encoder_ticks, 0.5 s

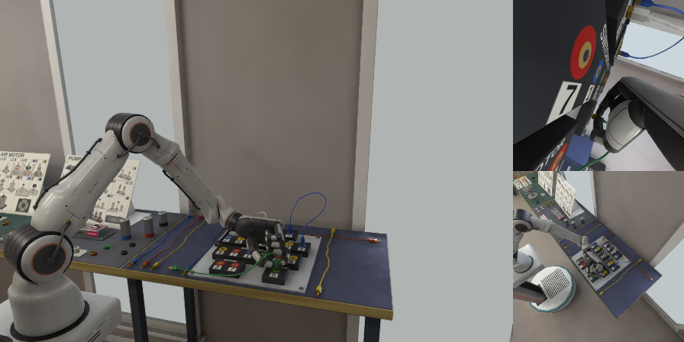R joints 25 41 102 115 -78 -99, 459 -471 899, -72 -58 -38, 65 -76 -8, 0, tips 24 52 155, 26 79 158, 9 64 90, -15 61 79, -32 60 72. Torso joints 500. Base. Camera -541 -717 1477, 92 28 -26, 29 -96 -2
2330,2511,3204,3354,1162,926,0,24,52,155,26,79,158,9,64,90,-15,61,79,-32,60,72,500,0,0,2048

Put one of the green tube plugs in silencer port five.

2374,2406,3262,3344,1335,906,9,24,43,155,25,89,157,9,63,97,-14,61,84,-31,58,77,500,0,0,2048
